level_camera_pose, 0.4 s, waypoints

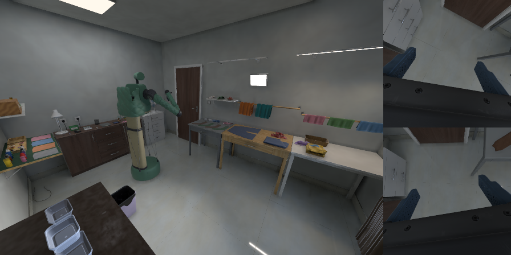R -408 372 2574, 24 83 51, 90 0 -43, 110. L -769 373 2743, 24 83 50, 90 0 -43, 110. Base. Camera 887, 0 34 94, 100 0 0
R398593893524583551590500457110 L308593936524583550590500457110 B500500500

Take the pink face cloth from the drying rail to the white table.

B500500384
